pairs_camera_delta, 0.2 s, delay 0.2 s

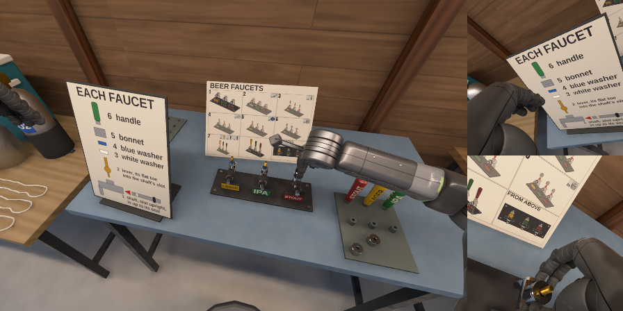R 211 51 637, -1 70 71, 40 -65 65, 21, tips 15 29 123, 24 66 125, 6 65 124, -10 43 56, -22 41 51. L -323 -20 295, 0 70 71, 16 70 -69, 96, tips 15 12 123, 21 -106 124, 4 -106 125, -13 -107 122, -28 -104 102. Base. Head -9 45. Camera 620, 0 -70 -71

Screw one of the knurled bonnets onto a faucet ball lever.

R: position x=+1 y=-1 z=+2 rotation rx=-0.4 ry=-19.4 rz=-20.3 grip=+5 thumb thumb_x=+0 thumb_y=-2 thumb_z=+0 index index_x=+0 index_y=+1 index_z=+0 middle middle_x=+0 middle_y=+2 middle_z=+0 ring ring_x=+1 ring_y=+0 ring_z=+0 little little_x=+1 little_y=+0 little_z=+0 | L: position x=+0 y=+0 z=+1 | base forward=+0 left=+0 turn_left=+0.0
